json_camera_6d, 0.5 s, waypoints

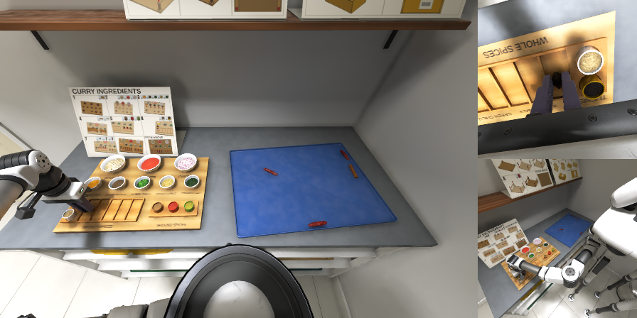R -521 166 583, 0 68 73, -100 2 -2, 15. Base. Head 0 48. Camera 593, 0 -67 -74
{"arm": {"position": [-0.521, 0.166, 0.583], "rotation": [0.022, 0.734, -0.679, -1.000, 0.016, -0.015], "gripper": 0.015}, "base": [0.000, 0.000, 0.000], "head": [0.000, 0.837]}

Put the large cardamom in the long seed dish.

{"arm": {"position": [-0.521, 0.168, 0.586], "rotation": [0.023, 0.734, -0.679, -1.000, 0.016, -0.016], "gripper": 0.030}, "base": [0.000, 0.000, 0.000], "head": [-0.002, 0.837]}
